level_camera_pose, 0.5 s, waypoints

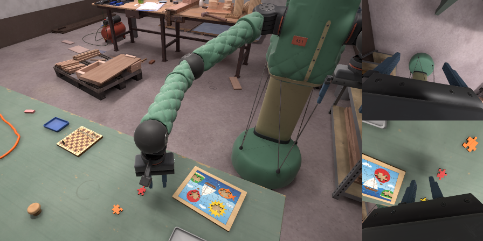R -76 590 401, 1 100 0, -100 1 -8, 33. L 525 402 578, 0 100 0, -89 0 45, 110. Camera 637, 0 63 77, 100 0 0
R481648350501600500400501492033 L631601394500600500411500545110

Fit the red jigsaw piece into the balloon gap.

R466652351500600501404500528033
